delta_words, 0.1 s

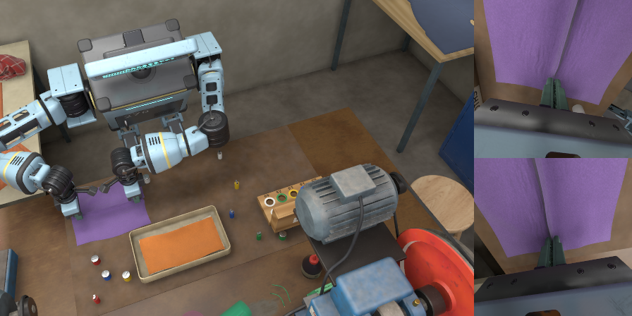R -557 1225 730, 0 100 0, 36 0 -93, 3. L -370 1225 797, 1 100 -1, -37 1 93, 2. Base. Camera 1239, -1 78 62, 100 1 0

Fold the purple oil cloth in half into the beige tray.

R left 1 down 3 tipaway 0 close 3 L down 3 near 1 tipaway 0 close 2 B500500500
